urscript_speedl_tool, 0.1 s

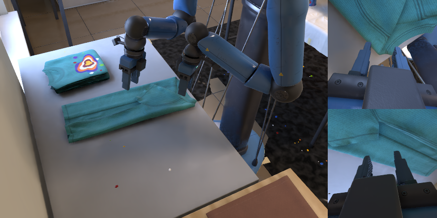R -124 746 882, -16 98 -8, -50 -15 -85, 45. L 79 758 864, -12 99 -5, 46 10 88, 44. Base. Camera 832, 0 71 71, 100 0 0

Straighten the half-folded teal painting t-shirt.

speedl(in_tool([0.066, -0.160, -0.028, 0.04, -0.01, 0.55]), a=5) # right
rq_move(139) # right
speedl(in_tool([-0.023, 0.000, 0.000, 0.02, 0.03, 0.60]), a=5) # left
rq_move(142) # left
set_base([0.000, 0.000, 0.00])
